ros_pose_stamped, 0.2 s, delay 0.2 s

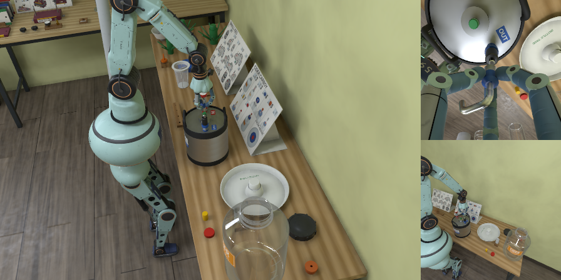R 307 -81 356, 1 1 -100, 35 -94 -1, 16, tips 0 -17 146, 13 7 146, -15 8 146. Base. Camera 110 -1510 1460, 11 73 -67, 98 -20 -6
pose: {position: {x: 0.3066, y: -0.0813, z: 0.3564}, orientation: {x: -0.984, y: -0.179, z: -0.004, w: 0.004}}
gripper: {position: 0.0163}
thumb: {thumb_x: 0.0000, thumb_y: -0.0165, thumb_z: 0.1458}
index: {index_x: 0.0132, index_y: 0.0075, index_z: 0.1463}
middle: {middle_x: -0.0148, middle_y: 0.0081, middle_z: 0.1459}
base: {forward: 0.0000, left: 0.0000, turn_left: 0.000}

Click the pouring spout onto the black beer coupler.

pose: {position: {x: 0.3065, y: -0.0878, z: 0.3484}, orientation: {x: -0.984, y: -0.179, z: -0.003, w: -0.001}}
gripper: {position: 0.0014}
thumb: {thumb_x: 0.0000, thumb_y: -0.0045, thumb_z: 0.1398}
index: {index_x: -0.0018, index_y: -0.0015, index_z: 0.1373}
middle: {middle_x: 0.0011, middle_y: 0.0006, middle_z: 0.1375}
base: {forward: 0.0001, left: 0.0000, turn_left: 0.000}
